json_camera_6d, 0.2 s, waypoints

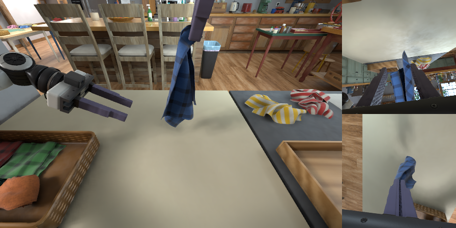R 49 -164 274, -14 55 82, 0 83 -56, 2. L -136 -14 406, 88 36 30, 0 -64 77, 55. Base. Head 0 40. Camera 1173, 0 -77 -64
{"right": {"position": [0.049, -0.164, 0.274], "rotation": [0.990, 0.083, 0.114, -0.005, 0.828, -0.560], "gripper": 0.002}, "left": {"position": [-0.136, -0.014, 0.406], "rotation": [-0.470, 0.679, 0.564, 0.004, -0.637, 0.770], "gripper": 0.055}, "base": [0.000, 0.000, 0.000], "head": [0.000, 0.697]}

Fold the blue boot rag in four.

{"right": {"position": [0.049, -0.164, 0.274], "rotation": [0.990, 0.083, 0.114, -0.005, 0.829, -0.559], "gripper": 0.000}, "left": {"position": [-0.136, -0.014, 0.406], "rotation": [-0.470, 0.679, 0.564, 0.004, -0.637, 0.770], "gripper": 0.055}, "base": [0.000, 0.000, 0.000], "head": [0.000, 0.697]}
